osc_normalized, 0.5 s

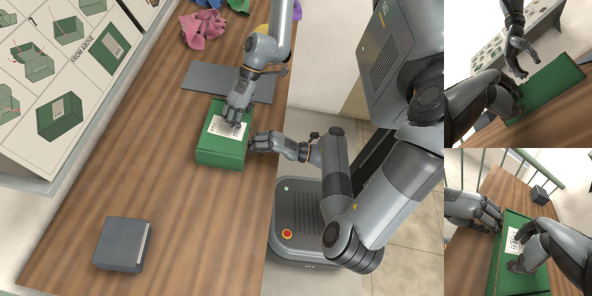R 416 -27 103, -5 -7 -100, 49 87 -9, 49, tips 17 14 124, 26 79 125, 6 81 126, -16 80 121. L 363 41 45, 77 -8 -64, -63 5 -77, 15, tips 17 -31 124, 25 -62 124, 6 -63 125, -14 -62 121. Base. Camera 424 581 808, 5 -56 -83, -99 -11 2

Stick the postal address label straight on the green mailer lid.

[0.288, -0.023, -0.082, 0.000, 0.000, 0.000, -0.03, 0.000, 0.000, 0.000, -0.001, 0.006, -0.001, 0.000, -0.005, -0.008, 0.000, 0.000, 0.000, -0.071, 0.070, 0.051, 0.000, 0.019, 0.001, 0.29, 0.000, 0.070, 0.000, 0.004, -0.072, 0.006, 0.000, -0.071, -0.001, -0.004, -0.062, 0.000, 0.000, 0.000, 0.000]
